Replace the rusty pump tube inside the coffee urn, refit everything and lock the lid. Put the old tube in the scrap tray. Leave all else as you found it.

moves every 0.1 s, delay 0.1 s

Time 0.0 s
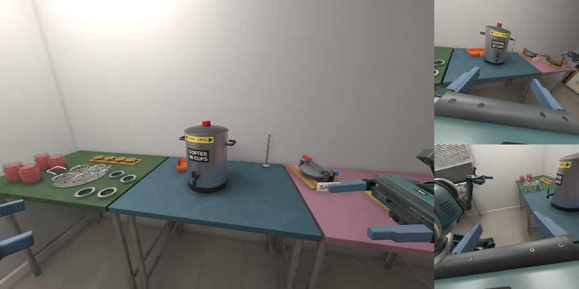C518 R564555314403519514513496599110e624589246 L420552302557514581582502442110e389608218 E489518

hold
R500498500 L500498500
R500492500e500492500 L500492500e500492500
R500484500e500484500 L500484500e501484500
R500478500e500478500 L500478500e500478500
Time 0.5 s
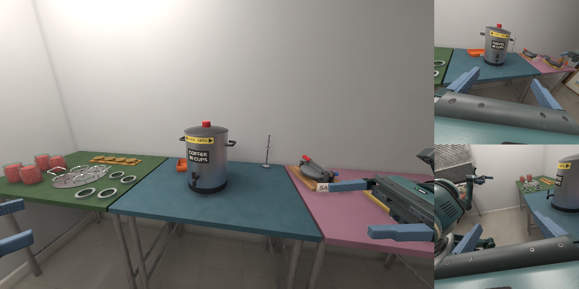C518 R564555314403519514513496599110e624590246 L420551302557514581582502442110e389609218 E489518

R500474500e501476502 L500474500e497475501
R500474500e501476502 L500474500e497475501
R500476500e500477501 L500476500e499477501
R500478500e500478500 L500478500e500478500
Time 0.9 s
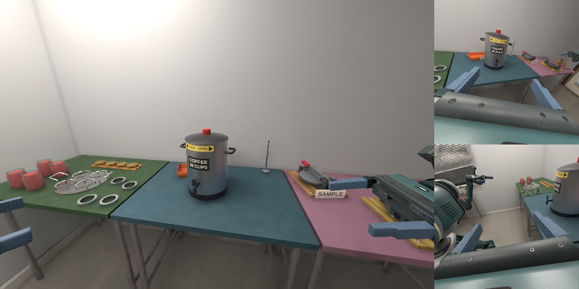C518 R564554314403519514513496599110e624590247 L420550302557514581582502442110e388608218 E489518

R500479500e500478500 L500479500e500479500
R500480500e500479500 L500480500e500480500
R500480500e500480500 L500480500e500480500
R500481500e500481500 L500480500e501480500
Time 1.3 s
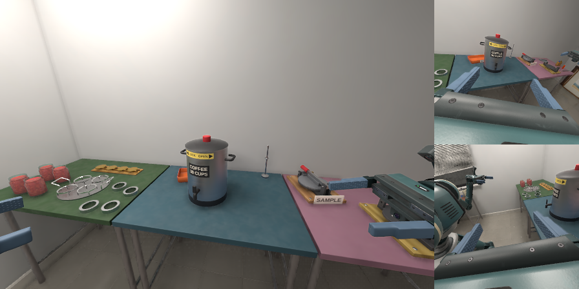C518 R564553314403519514513496599110e624590247 L420550302557514581582502442110e388608218 E489518

R500484500e498482498 L500484500e504483498
R500491500e498488497 L500491500e506490497
R500498500 L500498500
hold
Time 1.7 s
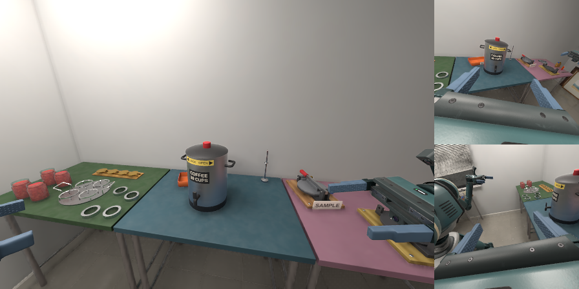C518 R564556314403519514513496599110e624590246 L420552302557514581582502442110e389608218 E489518

hold
hold
L501499500
R500498502499502498500 L508499503498502502500
R500496505497505496492 L518498507497503505494
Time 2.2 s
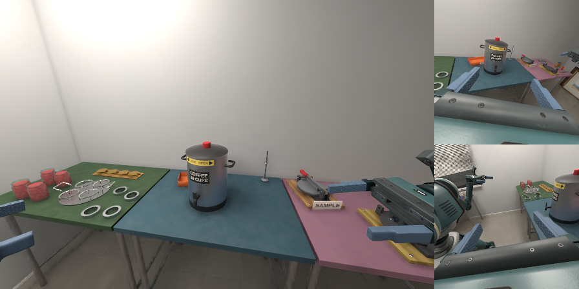C518 R564555314403519514513497599110e624589246 L421552302557515581581502442110e388607218 E489518

R500494508495508493500 L531496513495506508500
R500493509494510490489 L540494516493508510492
R500492510494511490500 L540494516492508510500
R500493509495510491500 L535495514492506509500e477454533
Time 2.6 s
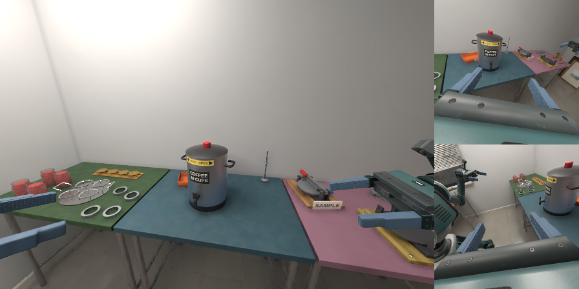C518 R564553317407530522523501597095e626584247 L432550307561526574576506435100e379595224 E489518

R500493508495509491494 L534496513493506509495e494470548
R501493509495510491500 L536495514493507510500e510484565
R501492510494510491493 L539494516493508510496e519484570
R501492510494511490500 L543494517492509511500e524476568
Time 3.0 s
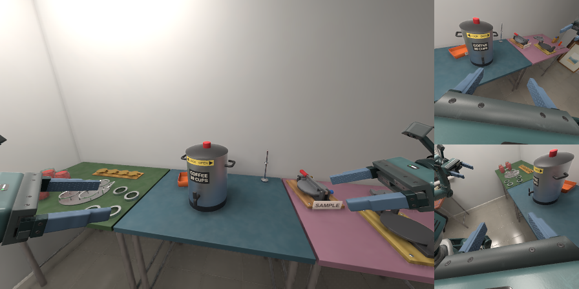C518 R564550321418546533539504592085e630574251 L450548314563545563567509426091e378580252 E489518

R501491510493512489494 L545494517491509512495
R502490510493513489500 L547493518491509513500
R502490511493513488494 L547492518491509512495
R502490511493512488500 L547492519491509512500
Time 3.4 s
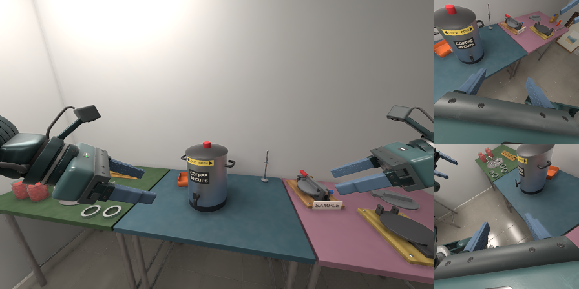C518 R565547325431560540554506584076e632564255 L466546321562561549557509418086e388569272 E489518

R502490510493512488494 L547492519491509512496
R502490509493513489500 L547492519491509513500
R502490509494512489500 L546492518491510512495
R501492507495510491500 L544492518492509511500
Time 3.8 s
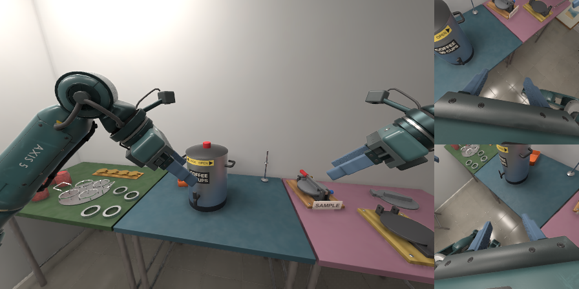C518 R566543329451575544569503572064e631550262 L487543329554578532543507410077e408553290 E489518

R501494505496507494500 L542492518492509511500e553461512
R501497502498504497500 L535493515494507509500e544464505
R501499501499501499497 L525494510496505506500
R499500500500500499500 L513496506497503503500
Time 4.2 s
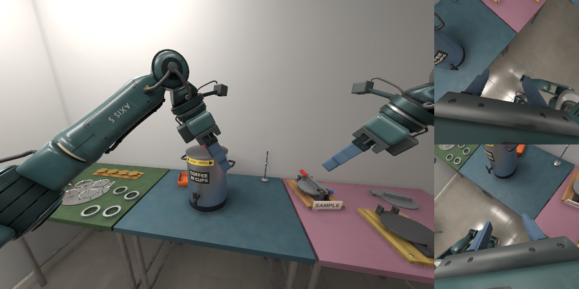C518 R566540331463582544577500564064e629541266 L504540335542589515531502405072e430537296 E489518

R499500500 L505498503
R500500500500500500500
hold
hold
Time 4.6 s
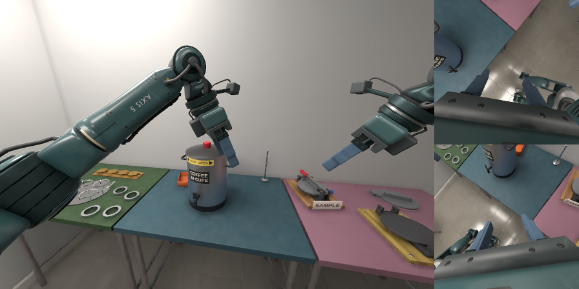C518 R566540331464582544577500564061e629540266 L508539337540591511528500404072e436533296 E489518

hold
B501500500
B506499501
B515499501
B526498502
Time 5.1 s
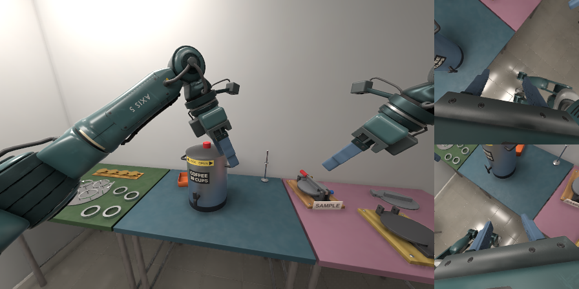C518 R566540331464582544577500564061e629540268 L508539337540591512528500404072e436533298 E489518

R499501502 B536497503
B544496504
B551495504
B558495504
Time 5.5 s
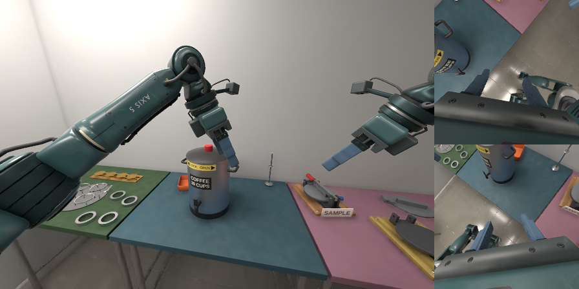C518 R566540331464582544577500564061e629540266 L508539337540591512528500404072e436533296 E489518

B563495505
B567495505
B568494506
B569494506
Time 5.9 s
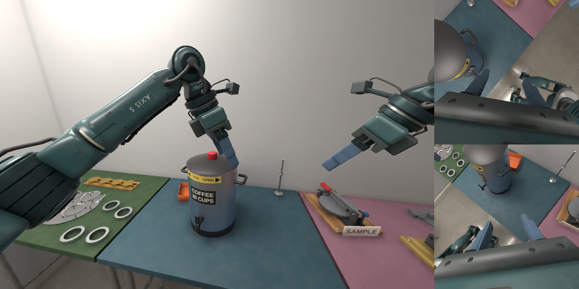C518 R566540331464582544577500564061e629540266 L508539337540591512528500404072e436533296 E489518

B568494505
B567494505
B563495505
B558495505
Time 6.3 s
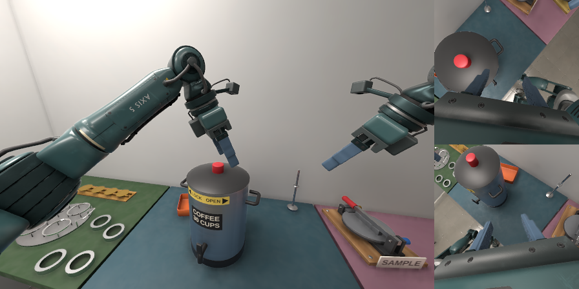C518 R566540331464582544577500564061e629540269 L508539337540591511528500404072e435533299 E489518

B551495504
B544496504
B536497503
B527498502
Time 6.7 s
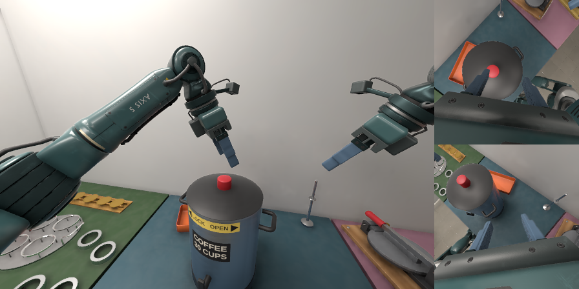C518 R566540331464582544577500564061e629540267 L508539337540591511528500404072e435533297 E489518

B517499501
B508499501
hold
hold
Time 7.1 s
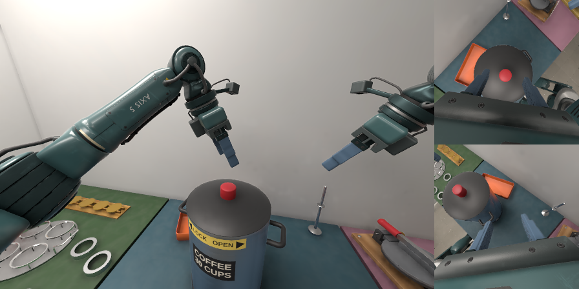C518 R566540331464582544577500564061e629540266 L508539337540591511528500404072e436533296 E489518

hold
hold
hold
hold
E500501
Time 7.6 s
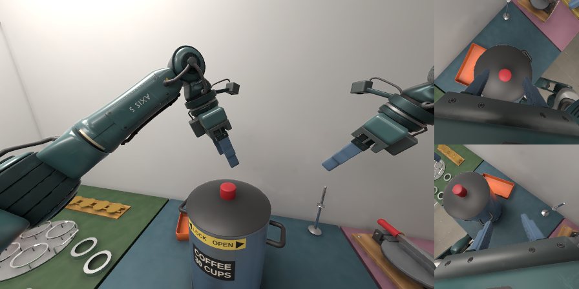C518 R566540331464582544577500564061e629540266 L508539337540591512528500404072e436533296 E489518

E501516
E503541
E505565
E505572
E504556
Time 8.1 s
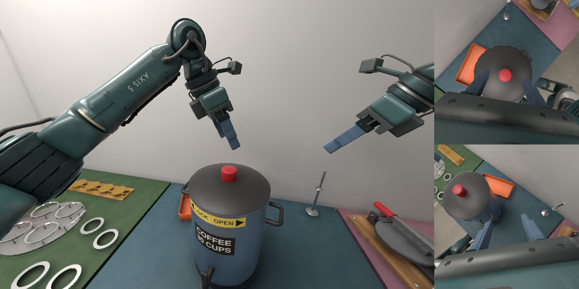C525 R567537331464582544578500563061e629537265 L509536337540591511527500404072e436530296 E489525

hold
hold
hold
hold
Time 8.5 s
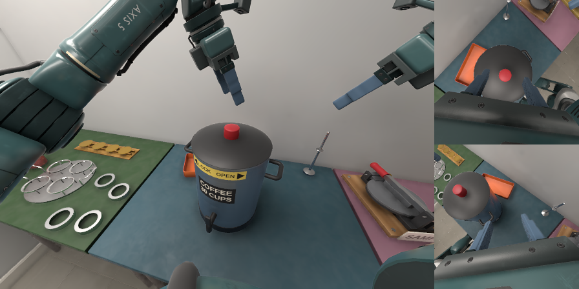C536 R568532330465582545579500562061e630533264 L510531337540591511526500403072e437526298 E490536

hold
hold
R500508500 L500507500
R500515500 L500515500
R500519500 L500518501
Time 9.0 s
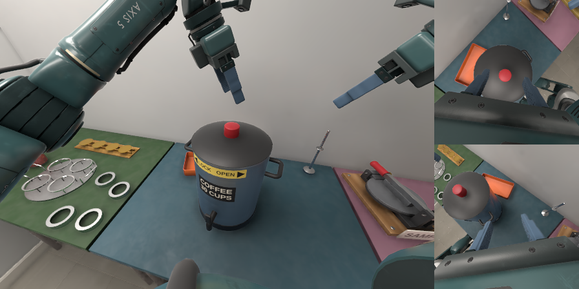C536 R568533330465582545579500562061e630534263 L510532337540591511526500403072e437527298 E490536

R500517500 L500516501
R500511499 L500510500
L500505500
R500500500
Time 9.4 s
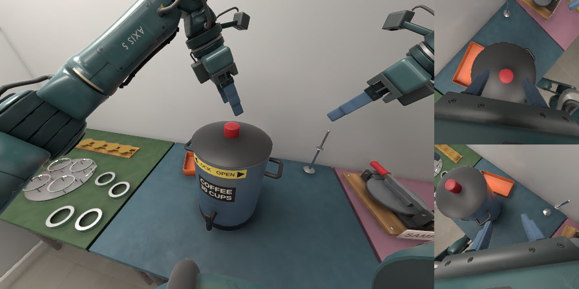C536 R568540330465582545578500562061e631538262 L510539338540591511526500403072e435531299 E490536

hold
hold
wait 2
R498500500500499500500
R496500500
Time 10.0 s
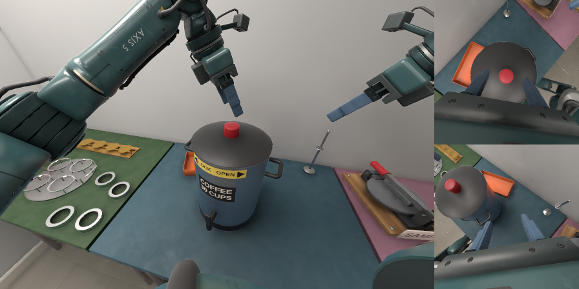C536 R568540330465582544578500562061e631538262 L510539338541591511526500403072e435531299 E490536

R494500501499498499500
R491500501499497499500
R490500501500496499500e499490500
R490501500500496499500e499488498
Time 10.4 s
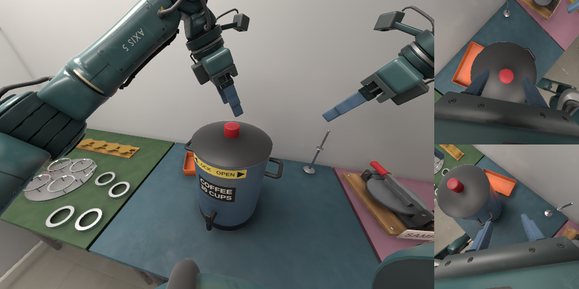C536 R565540330464583542576499565061e630534263 L510539338541591511526500403072e435531299 E490536

R491500500500496499500e498484497
R491500500500497499500e498483496
R494500500500498499500e498484494
Re498485492
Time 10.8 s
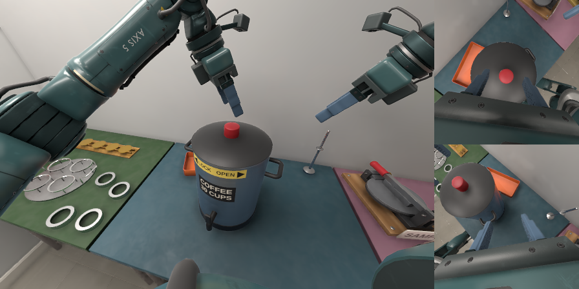C536 R561541330464584541573498569061e630528261 L510539338541591511526500403072e435531299 E490536

R501500500e498484489
R503500500500501500500e498484487
R506500500500503500500e499487486
R508500500500503501500e499489485
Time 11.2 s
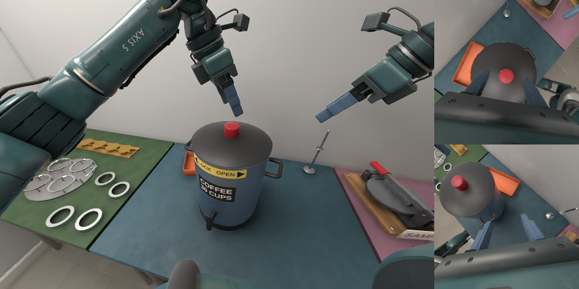C536 R562541330464584541573498568061e629523257 L510539338541591511526500403072e435531299 E490536

R510500500500503501500e499490484
R510499500500504501500e499492485
R509499500501504501500e499494487
R508500499501503501500e500497489
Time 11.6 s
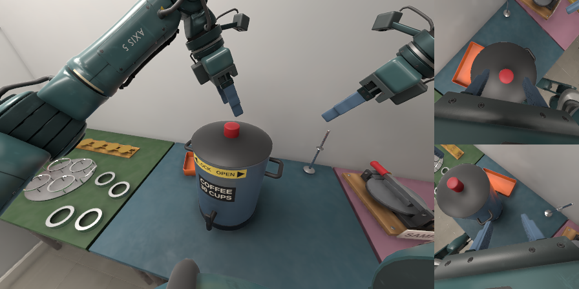C536 R566540331465583543577499564061e629518251 L510539338541591511526500403072e435531299 E490536

R506500499500502501500e500498492
Re500498496
R501500500
hold
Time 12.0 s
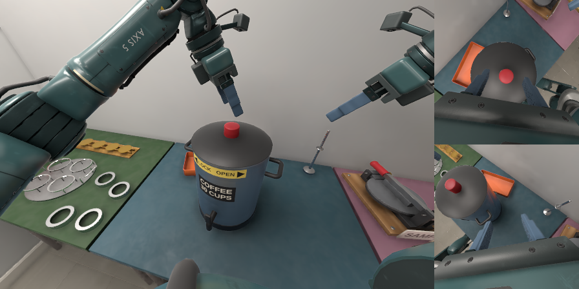C536 R568540330465583544578500562061e629518247 L510539338541591511526500403072e435531299 E490536

hold
L502508500
L503515499
L503521499
L503522500501501501500
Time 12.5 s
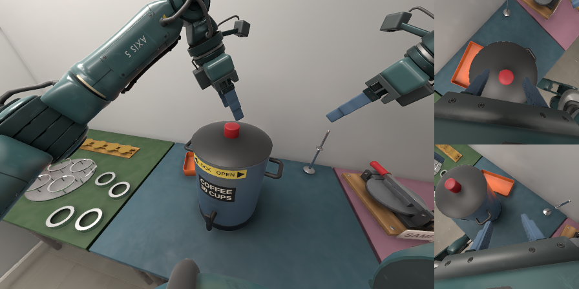C536 R568540330465583544578500562061e629518247 L511543337541591511526500403072e434535299 E490536

L502522500
L501519499500500500500
L500518500
L500515500
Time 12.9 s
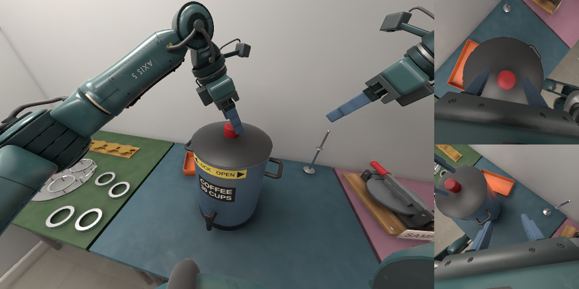C536 R568540330465583544578500562061e629518247 L512551337540591511525501403072e433539300 E490536

L500509500
hold
hold
L500500500500500500460
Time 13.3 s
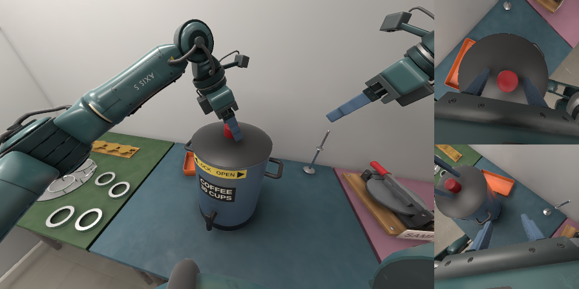C536 R568540330465583544578500562061e629518247 L512555337540591511525500403072e432541300 E490536

L500500500500500500460
L500500500500500500460
L500500500500500500460
L500500500500500500460
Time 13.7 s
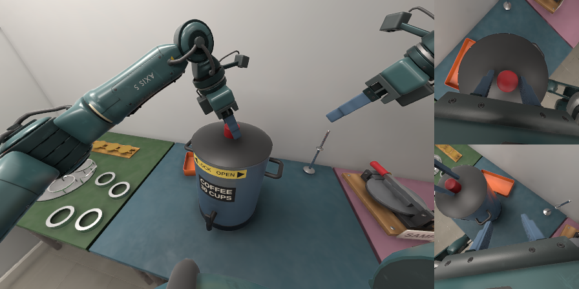C536 R568540330465583544578500562061e629518247 L512555337540591511525500403044e432541300 E490536

L499500501500500500460
hold
hold
L499502502500497500500
L499503502500493500500
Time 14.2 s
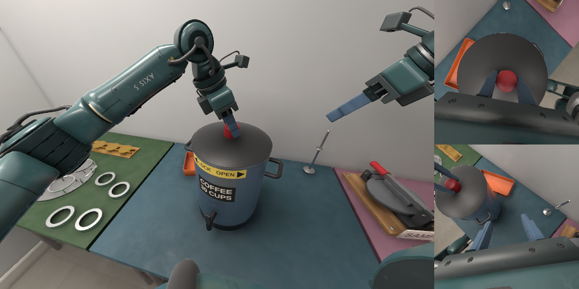C536 R568540330465583544578500562061e629518247 L512555337540591511525500403040e432541300 E490536

L499503502500487500500
L499503502500482500500
L499503502500480500500
L499503502500480500500
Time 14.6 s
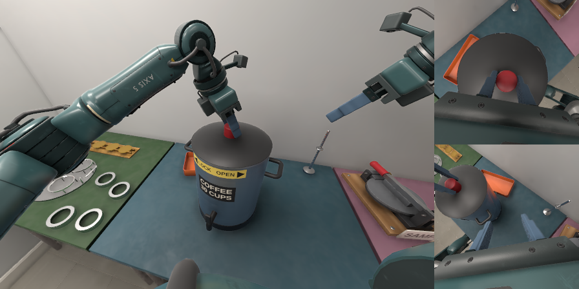C536 R568540330465583544578500562061e629518247 L512555337538591517540500408040e431541300 E490536

L499503502500480500500
L499503502500480500500e504500501
L499503502500480500500
L499503502500480500500
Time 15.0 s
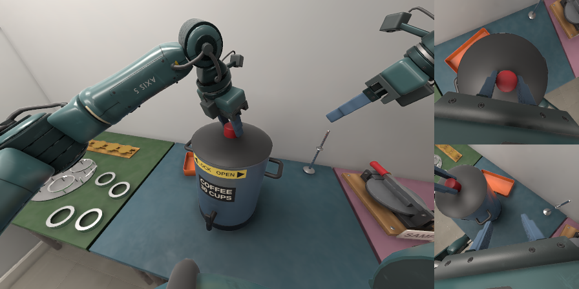C536 R568541330465583544578500562061e629518248 L512556338531591528567500425040e432540300 E490536

L499503502500480500500
L499503501500480500500
L499503501500480500500
L499503501500481500500
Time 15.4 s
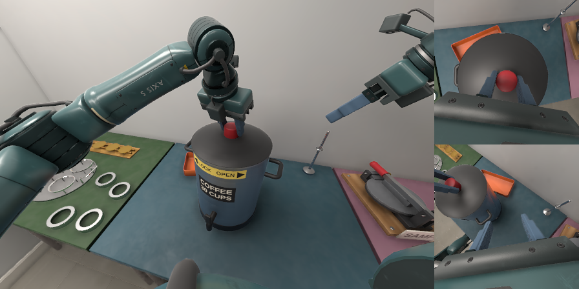C536 R568541330465583544578500562061e629518247 L511555338523591535583500445040e433538300 E490536

L499502501500481500500
L499502501500481500500
L499502501500480500500e509488499
L499502501500480500500e506481497
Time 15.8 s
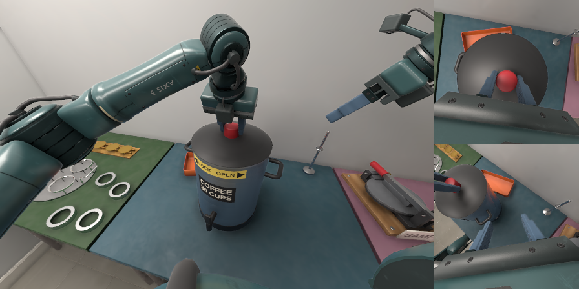C536 R568541330465583544578500562061e629518247 L511555338511591540596500473040e438534300 E490536

L499502501500481500500e506477496
L499502501500481500500
L499502501500480500500e513487498
L499501501500480500500e512483496
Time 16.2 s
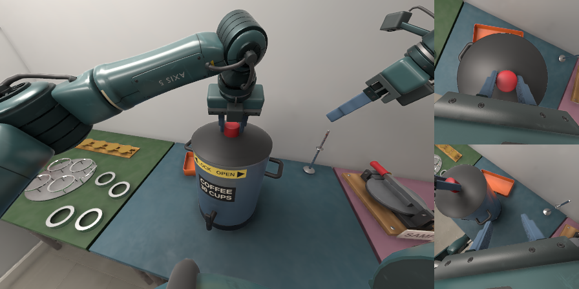C536 R568540330465583544578500562061e629517247 L511555338500591542600500501040e441526298 E490536

L499501501500481500500e512482495
L499501501500481500500e512482494
L499501501500484500500
L500501501500489500500e508489496
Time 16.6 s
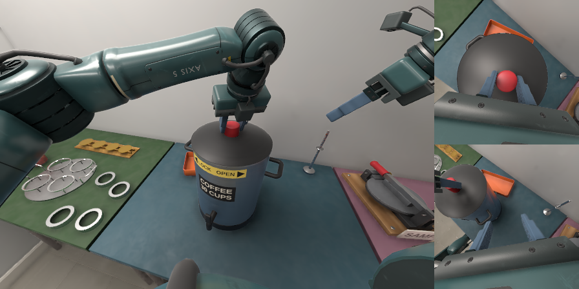C536 R568540330465583544578500562061e629517247 L510555338488591540596500528040e446519296 E490536

L500501501500494500500
hold
L500501501
hold
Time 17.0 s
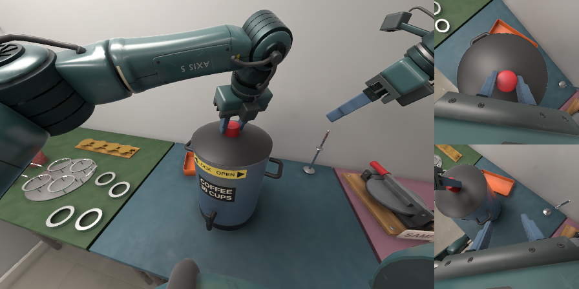C536 R568540330465583544578500562061e629518247 L510555338485591539594500535040e447517295 E490536

hold
L500498501
L500495501
L500492501
L499491501
hold
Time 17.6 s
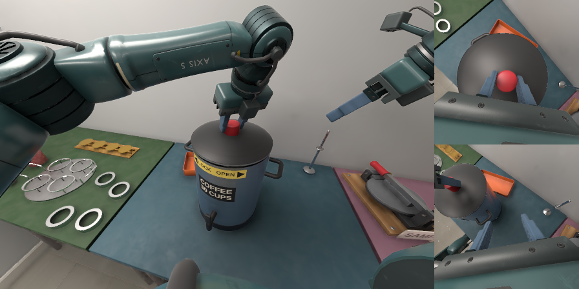C536 R568540330465583544578500562061e629518247 L510553338485591539594500535040e447516295 E490536

L500497500
hold
hold
L499490499e500490496
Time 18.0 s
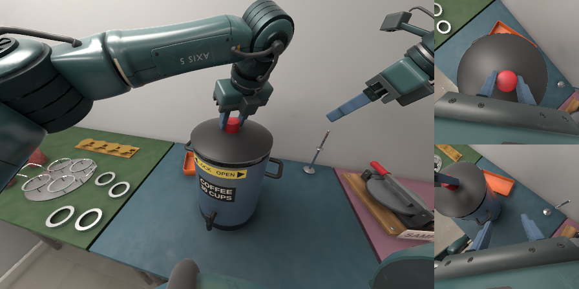C536 R568540330465583544578500562061e629518247 L510552338485591539594500535040e448516295 E490536

L495482498500502500500e496481492
L481480494501507500500
L466485490500512500500
L454491487500515500500
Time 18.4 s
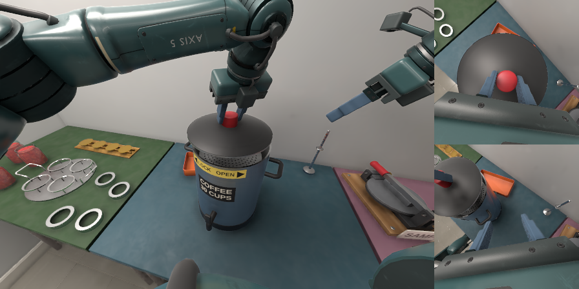C536 R568540330465583544578500562061e628518247 L507546337487591540595500531040e443510293 E490536

L451497485499517500500
L450500483499518500500
L450501483499518500500
L449502484500517500500
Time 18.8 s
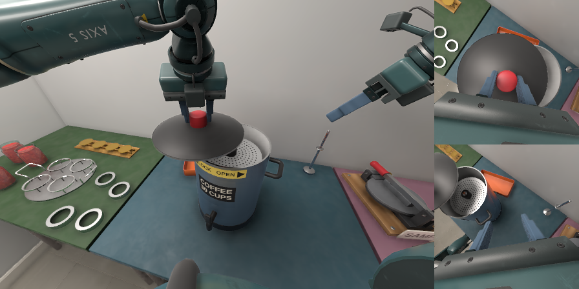C536 R568540330465583544578500562061e629518247 L487544331497591542600500507040e418512289 E490536

L450506484500517500500
L452512484500517500500
L454520485499516501500
L460530487499514501500
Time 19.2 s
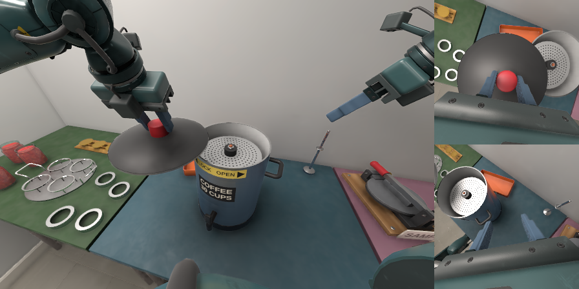C536 R568540330465583544578500562061e629518247 L465547325508590542598500481040e394521278 E490536

L467539489500512500500
L476546492500508500500
L484550494500505500500
L492552497499503500500
